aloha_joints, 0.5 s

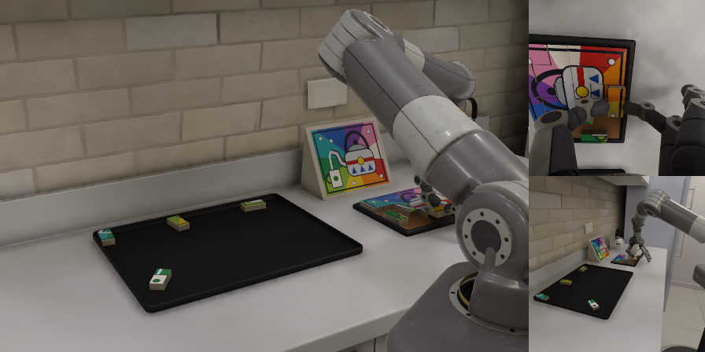R joints 22 62 -66 89 34 83 83, 340 -539 33, -3 0 -100, -90 43 2, 19, tips 0 -23 158, 30 111 168, 0 19 160, -30 109 169. Torso joints 771. Base. Camera -93 733 562, 55 -76 -33, -81 -58 -1
[0.378, 1.075, -1.154, 1.548, 0.587, 1.441, 1.457, 0.13, 0.000, -0.023, 0.158, 0.030, 0.111, 0.168, 0.000, 0.019, 0.160, -0.030, 0.109, 0.169, 0.771, 0.000, 0.000, 0.000]

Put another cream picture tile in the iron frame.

[0.384, 1.087, -1.147, 1.541, 0.597, 1.435, 1.460, 0.03, 0.000, -0.021, 0.157, 0.030, 0.110, 0.168, 0.000, 0.016, 0.159, -0.030, 0.110, 0.168, 0.771, 0.000, 0.000, -0.001]
